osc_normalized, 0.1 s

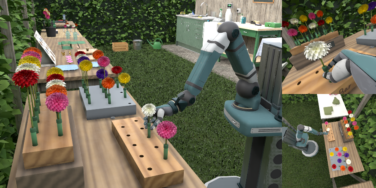R 598 254 49, 41 78 -47, 88 -47 0, 1, tips 15 36 124, 16 60 125, 6 45 63. Base. Camera 717 1318 581, -7 -94 -34, -100 7 1

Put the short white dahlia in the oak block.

[0.000, -0.001, -0.013, 0.000, 0.000, 0.000, 1.00, 0.000, 0.000, 0.000, 0.000, 0.000, 0.000, 0.000, 0.000, 0.000, 0.000, 0.000, 0.000]
